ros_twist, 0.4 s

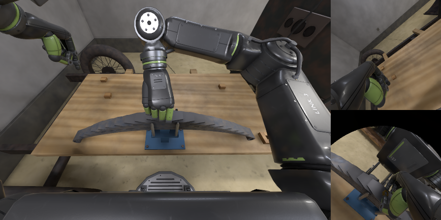R 297 3 184, -1 0 -100, -99 -16 1, 7, tips 17 30 107, 18 60 108, 6 44 74, -10 40 66, -22 39 59. L 414 277 280, 0 0 -100, -100 -1 0, 0, tips 21 -44 80, 17 -48 124, 6 -44 74, -10 -40 66, -23 -38 60. Base. Head 0 52. Camera 97 2 466, 61 0 -79, 0 -100 0

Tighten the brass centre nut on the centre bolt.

right_twist: {linear: {x: 0.002, y: 0.001, z: -0.001}, angular: {x: -0.01, y: 0.00, z: -1.14}}
right_gripper: {position: 0.000}
right_thumb: {thumb_x: 0.002, thumb_y: 0.021, thumb_z: -0.007}
right_index: {index_x: 0.002, index_y: -0.012, index_z: -0.009}
right_middle: {middle_x: 0.000, middle_y: -0.001, middle_z: -0.005}
right_ring: {ring_x: 0.000, ring_y: 0.000, ring_z: -0.008}
right_little: {little_x: 0.001, little_y: 0.000, little_z: -0.004}
left_twist: {linear: {x: 0.000, y: 0.000, z: 0.000}, angular: {x: 0.00, y: 0.00, z: 0.00}}
left_gripper: {position: 0.000}
left_thumb: {thumb_x: 0.000, thumb_y: 0.000, thumb_z: 0.000}
left_index: {index_x: 0.000, index_y: 0.000, index_z: 0.000}
left_middle: {middle_x: 0.000, middle_y: 0.000, middle_z: 0.000}
left_ring: {ring_x: 0.000, ring_y: 0.000, ring_z: 0.000}
left_little: {little_x: 0.000, little_y: 0.000, little_z: 0.000}
cmd_vel: {linear: {x: 0.000, y: 0.000}, angular: {z: 0.000}}
head: {pan: 0.00, tilt: 0.00}
